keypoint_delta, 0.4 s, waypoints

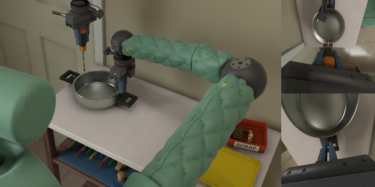R -34 881 1129, 0 100 -1, 49 1 87, 7. L -192 725 1223, -1 100 0, -67 0 -75, 28. Base. Camera 972, 3 62 78, 100 -4 0

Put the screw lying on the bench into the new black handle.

R501504503504500506497499494 L500498498519501522482501480 B500500500
